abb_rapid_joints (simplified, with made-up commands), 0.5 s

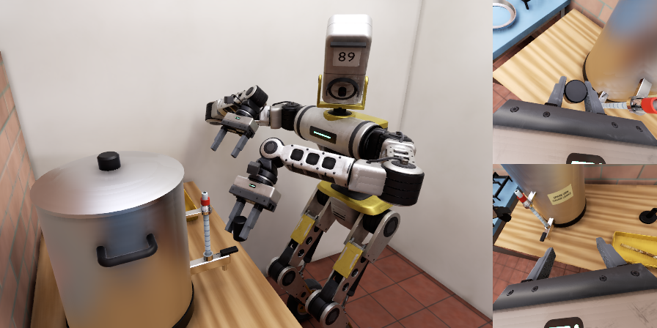R joints 87 47 -57 138 -115 97 67, 411 -125 304, 72 18 -67, 25 -97 0, 79. L joints 99 39 -91 105 -127 87 84, 565 184 236, 68 21 -71, 31 -95 0, 33. Torso joints 298. Base. Camera 933 767 702, -51 -76 -40, -83 56 0
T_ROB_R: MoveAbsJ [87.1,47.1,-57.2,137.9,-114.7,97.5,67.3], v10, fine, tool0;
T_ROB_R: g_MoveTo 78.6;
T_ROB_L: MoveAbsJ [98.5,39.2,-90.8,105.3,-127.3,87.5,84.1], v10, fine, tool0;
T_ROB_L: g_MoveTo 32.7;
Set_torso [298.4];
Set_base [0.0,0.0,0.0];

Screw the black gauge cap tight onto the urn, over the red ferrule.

T_ROB_R: MoveAbsJ [87.1,47.2,-57.2,138.0,-114.8,97.4,67.2], v10, fine, tool0;
T_ROB_L: MoveAbsJ [109.3,16.2,-92.0,80.3,-116.9,105.8,97.0], v200, fine, tool0;
T_ROB_L: g_MoveTo 0.0;
Set_base [0.1,0.0,0.0];
